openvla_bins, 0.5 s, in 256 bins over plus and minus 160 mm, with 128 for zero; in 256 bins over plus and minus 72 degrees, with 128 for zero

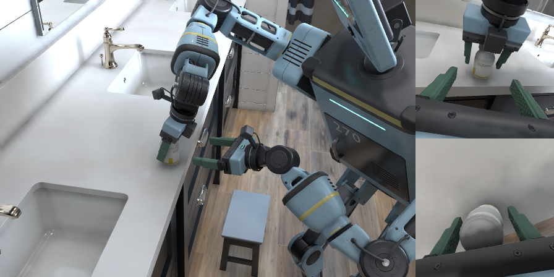R -108 26 1196, -33 70 63, 36 -52 77, 76. L -5 32 1141, -89 -10 45, 43 -51 75, 90. Camera 748, 2 -82 -57

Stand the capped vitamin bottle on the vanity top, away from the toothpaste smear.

128 128 128 128 128 128 92 128 128 128 128 128 128 209
